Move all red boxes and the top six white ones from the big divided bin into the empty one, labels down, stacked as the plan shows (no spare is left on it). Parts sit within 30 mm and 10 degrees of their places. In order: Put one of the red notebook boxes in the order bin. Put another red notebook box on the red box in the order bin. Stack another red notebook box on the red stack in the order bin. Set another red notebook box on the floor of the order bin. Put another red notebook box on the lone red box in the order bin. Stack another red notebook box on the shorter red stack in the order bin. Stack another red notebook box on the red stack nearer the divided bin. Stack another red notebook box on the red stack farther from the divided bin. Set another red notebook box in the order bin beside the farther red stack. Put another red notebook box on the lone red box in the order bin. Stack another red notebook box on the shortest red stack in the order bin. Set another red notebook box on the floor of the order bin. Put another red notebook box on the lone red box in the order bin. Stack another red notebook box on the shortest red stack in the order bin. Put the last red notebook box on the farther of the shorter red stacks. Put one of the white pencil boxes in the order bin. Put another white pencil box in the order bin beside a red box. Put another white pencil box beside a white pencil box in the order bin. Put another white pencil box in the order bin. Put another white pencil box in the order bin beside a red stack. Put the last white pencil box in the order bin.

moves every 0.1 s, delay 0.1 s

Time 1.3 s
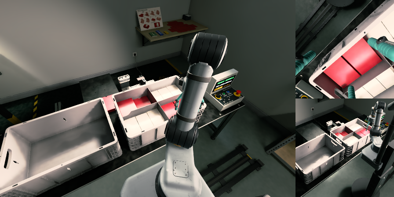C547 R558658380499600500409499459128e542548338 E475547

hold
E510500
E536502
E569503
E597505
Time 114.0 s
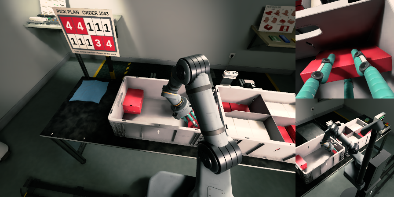C549 R571683359558581490526470408045e537571342 E510549

R502517499
R501516499
R501510499
hold
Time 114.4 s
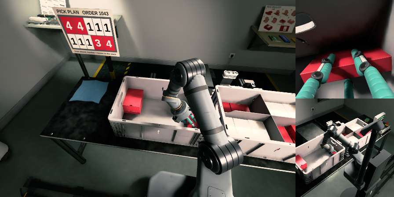C549 R572691359558581490526470408045e537577346 E510549

hold
hold
R499500499499500501540
R499500499500500501540
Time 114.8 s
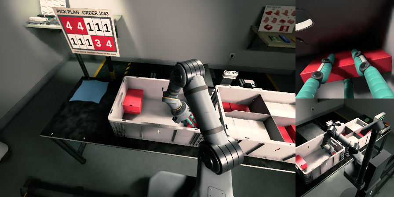C549 R572692359558581490526470408045e537577347 E510549

R499500499500500501540
R499500500500500501540
R499501501500500502540
R498501501500500502540
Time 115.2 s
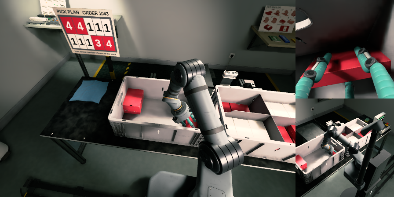C549 R572692359557582490527470408067e537577347 E510549

R499501500500500501540
R498501500500500501540
R498504500501500503534
R499507500501500505500
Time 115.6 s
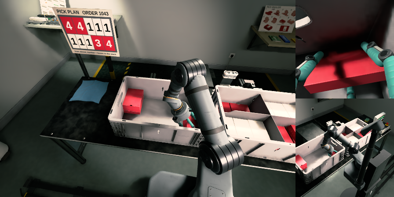C549 R571692359555583490527471408103e538577346 E510549

R500511500501500506500
R500514501500500506500
R500517500500500505500
R502519500501500505500
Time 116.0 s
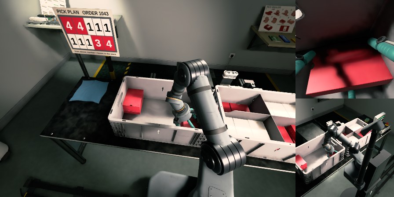C549 R571697359549587491529474408128e541578347 E510549

R504520499
R505519499
R501512500
R498504500
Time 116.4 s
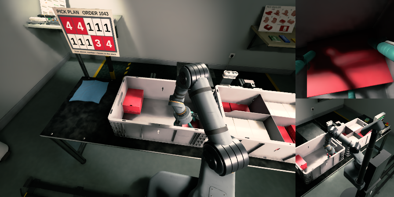C549 R572705359545589492531476408128e544583350 E510549

R495500501
R494499501
R491498501
R489497501
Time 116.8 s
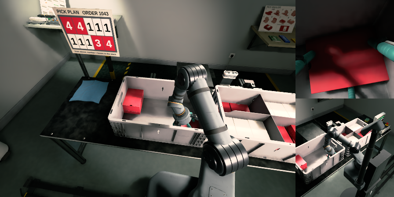C549 R571706360545589492531476408128e542584350 E510549

R487494502
R488489502
R491479503500500501500
R494468504500500502500
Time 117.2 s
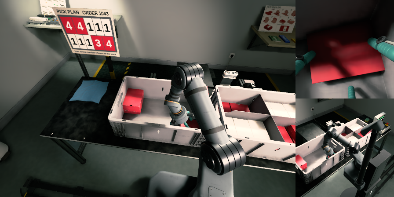C549 R566704360545589492531476408128e539582349 E510549

R495458505500500503500
R494452506500500503500
R494449506500500503500
R494448506500500503500
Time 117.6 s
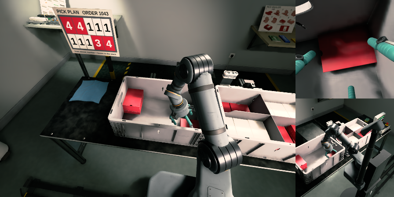C549 R563687362541591493532478408128e541568342 E510549

R494448506500501503500
R494449507500501502500
R496450510500500502500
R499453515500500502500
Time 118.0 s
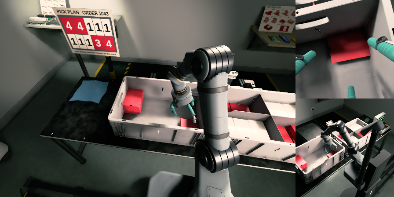C549 R560664365536593494533481407128e545555329 E510549

R506466528
R514480541499501499500
R519491548499502498500
R521497550
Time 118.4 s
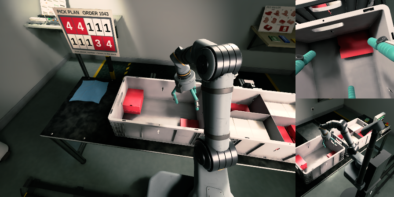C549 R562649376534594494533482407128e547554329 E510549

R520499547500501498500
R519499544
R516499537501500497500
R513499527
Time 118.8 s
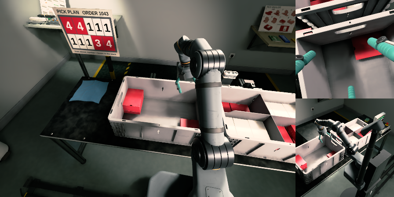C549 R570647396535593491531480407128e549567345 E510549

R507500515
R503500506501500499500
hold
hold
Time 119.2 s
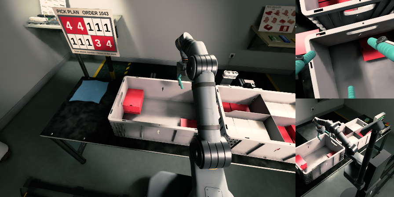C549 R573647403536593492530480407128e549574350 E510549

hold
B500494500
B501484500
B501472500
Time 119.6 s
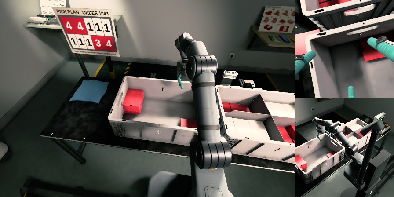C549 R573647403537593492530480407128e549574350 E510549

B501462500
B502453500
B502445500
B502439500
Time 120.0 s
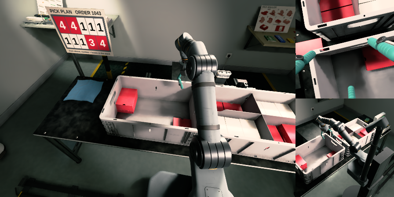C549 R573647403537593492530480407128e549574350 E510549

B502436500
B502434500
B502434501
B502436501
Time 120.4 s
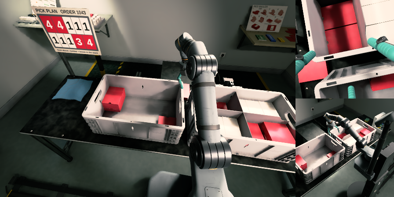C549 R573647403537593492530480407128e549574350 E510549

B502440500
B502446500
B502454500
B501463500
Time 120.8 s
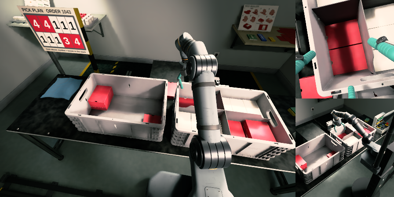C549 R573647403537593492530480407128e548574350 E510549

B500473500
B500484500
hold
hold
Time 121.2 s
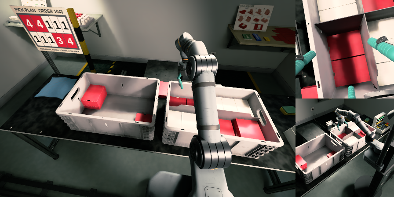C549 R573647403536593492530480407128e548574351 E510549

hold
hold
hold
hold
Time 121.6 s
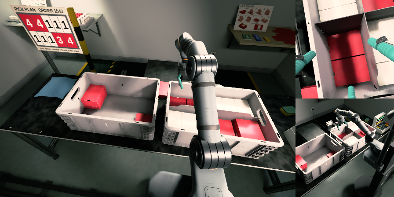C549 R573647403537593492530480407128e549574350 E510549

hold
R498511500501500506460
R497523501502500512460
R498532501503500516460
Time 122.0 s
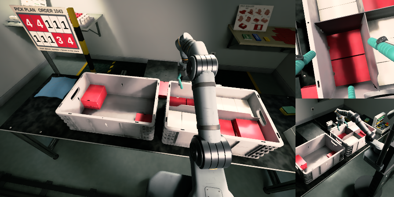C549 R573649403534594493531482407128e550574350 E510549

R496536501504500518460
R495537501504501519460
R494537501504501520466
R495537501504500521500
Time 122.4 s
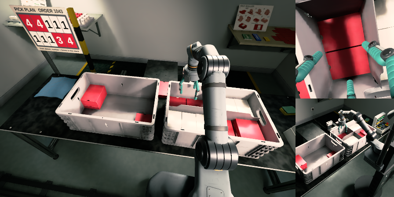C549 R571664403510599497533493406099e560574350 E510549

R496536502505500520500
R496535502505500519500
R496534501504500518500
R497531501503501514500
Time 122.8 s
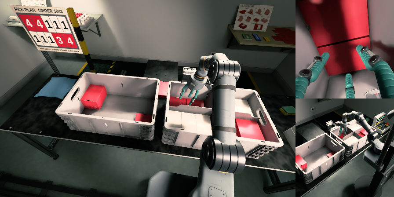C549 R568679404482598502533508406074e573581351 E510549

R499528501503501510500
R499525500502500506500
R500521500
R500512500
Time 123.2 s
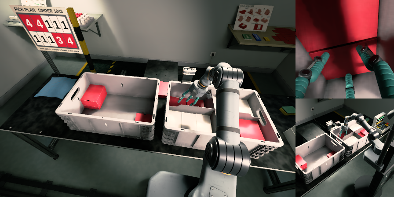C549 R568692404467594505531516406074e580590352 E510549

hold
hold
R499501500
R497504501
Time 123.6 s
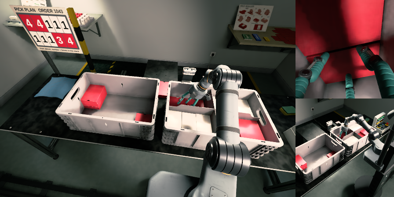C549 R568695404466594506531517406074e581592353 E510549

R495506501
R495505501
R496503500
R496501500
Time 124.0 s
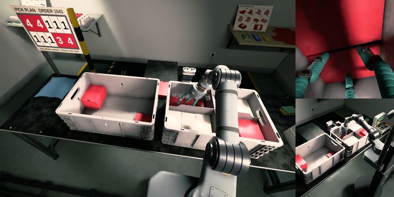C549 R567695405467594506531517406074e580592354 E510549

R494501501
R493501501
R494501501
R499501500
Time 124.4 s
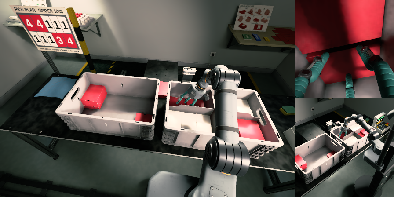C549 R565695405467594506531517406074e579592354 E510549

R502502499
R504502499
R505503499
R505503500
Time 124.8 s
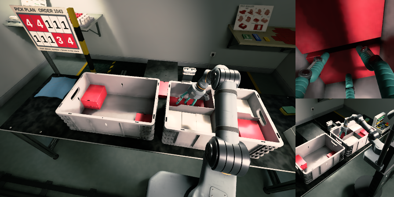C549 R566695405467594506531517406074e580592354 E510549

R505502499
R506502499
R505503499
R505502499
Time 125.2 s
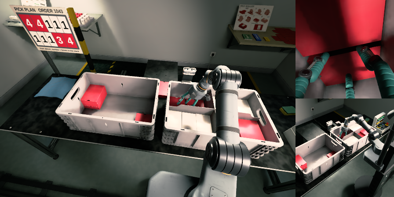C549 R568696404466594506531517406074e581593353 E510549

R505502500
R506502500
R504502500
R503502500
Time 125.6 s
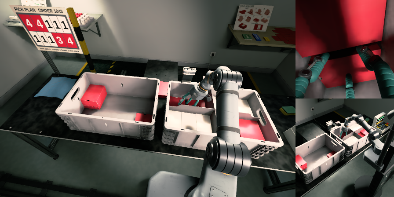C549 R569697404466594506531517406074e582593353 E510549

hold
hold
R501501500
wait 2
R497507501499500492500
R495511501498500486500
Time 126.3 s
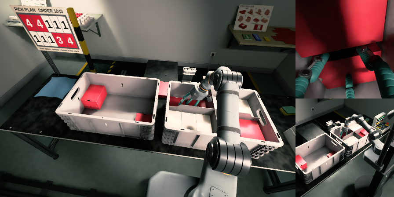C549 R570697404466594506531517406073e583594353 E510549

R499509501499500489500
R506503500
R509502499
hold
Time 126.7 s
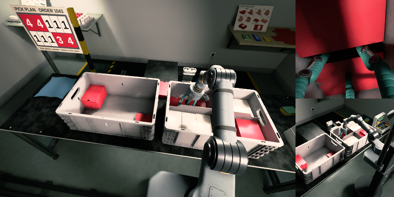C549 R570699404479598504532511406074e577592355 E510549

R505503500
hold
R504502500499500497500
R505497500498500491500
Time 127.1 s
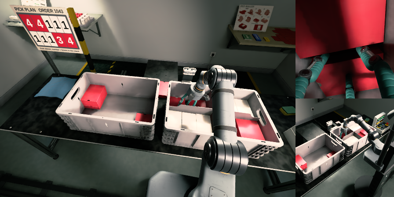C549 R570699404479598504532511406074e577592355 E510549

R506490500497499484500
R506485500497499480500
R506482500497500479500
R509482499497500479500
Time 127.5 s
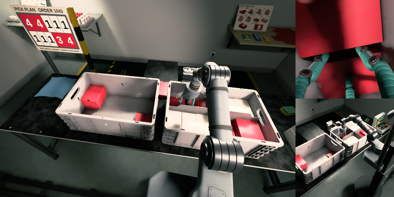C549 R571696403497600500533501406073e568588355 E510549

R511483499496500479500
R514484498496499479500
R517485498496500480500
R519487497497500480500
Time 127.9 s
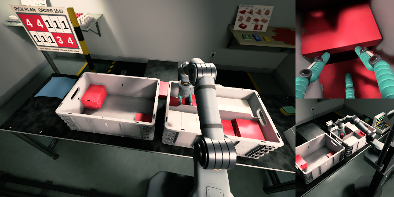C549 R573688403527596495532486406073e554587357 E510549

R522488497497500479500
R524490496496500479500
R526492496496500480500
R527495496497500480500
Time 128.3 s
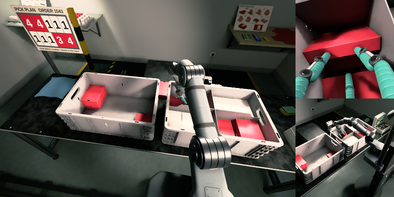C549 R580682402554584490525473407073e545591359 E510549

R527496496497499480500
R518495497497499484500
R506493500498500490500
R500494501500500495500
